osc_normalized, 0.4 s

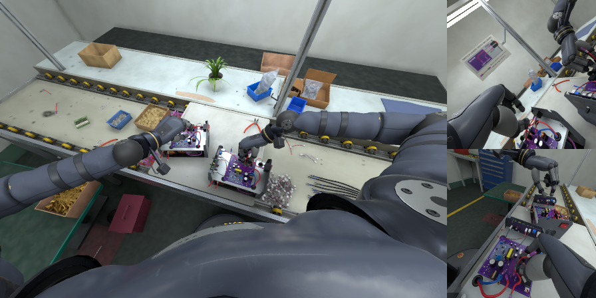R 344 -160 183, -38 16 -91, 51 85 -7, 0, tips 15 39 125, 16 53 126, 6 44 70, -10 41 62, -22 40 56. L 481 39 269, 41 -36 -84, -47 70 -54, 5, tips 15 -32 124, 15 -61 125, 6 -43 74, -10 -40 66, -21 -39 60. Base. Head -13 60. Camera 114 -15 730, 49 -12 -86, -23 -97 0

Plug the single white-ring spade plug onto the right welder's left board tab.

[0.010, 0.008, 0.047, 0.000, 0.000, 0.000, 1.00, 0.000, -0.060, 0.008, -0.005, 0.057, 0.012, 0.000, 0.000, 0.012, 0.000, -0.001, 0.010, 0.002, 0.001, 0.010, 0.000, 0.000, 0.000, 0.000, 0.000, 0.000, 0.89, 0.000, 0.000, 0.000, 0.000, 0.000, 0.000, 0.000, 0.000, 0.000, 0.000, 0.000, 0.000, 0.000, 0.000, 0.000, 0.000, 0.000, 0.000, 0.000, 0.000]
